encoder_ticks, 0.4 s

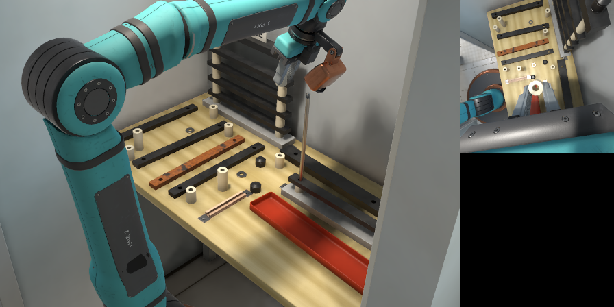R joints 1 -13 107 21 86 88, 527 71 323, 1 36 -93, 100 -2 0, 24. Camera -393 -704 945, 57 59 -57, 72 -69 0
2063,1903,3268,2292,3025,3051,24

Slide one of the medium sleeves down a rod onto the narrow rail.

2147,1926,3238,2285,3062,2975,1
